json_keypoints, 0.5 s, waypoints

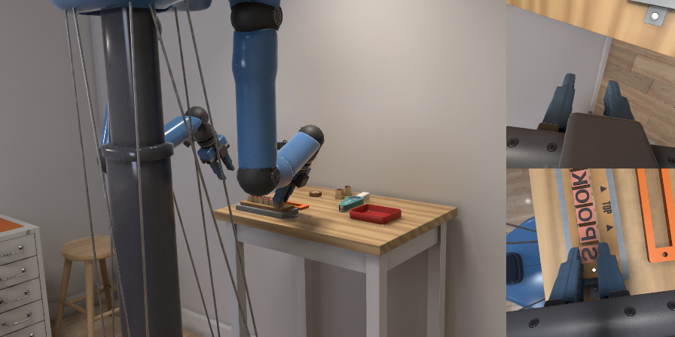R 368 -25 54, 2 53 -85, 100 0 2, 20. L 388 227 105, 53 2 -85, -85 2 -53, 37. Base. Camera -938 -1134 475, 72 67 -19, 68 -74 -4
{"right": {"points": [366.5, -88.4, 155.4, 348.4, -24.6, 53.3, 388.3, -24.4, 54.2]}, "left": {"points": [324.4, 224.5, 206.5, 364.2, 227.6, 89.8, 412.4, 226.5, 120.1]}, "base": [0.0, 0.0, 0.000]}

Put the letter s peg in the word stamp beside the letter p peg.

{"right": {"points": [369.6, -84.0, 150.2, 359.6, -23.4, 46.6, 379.6, -23.3, 46.7]}, "left": {"points": [324.5, 224.2, 206.6, 364.3, 227.4, 89.9, 412.4, 226.3, 120.2]}, "base": [0.1, -0.1, 0.000]}
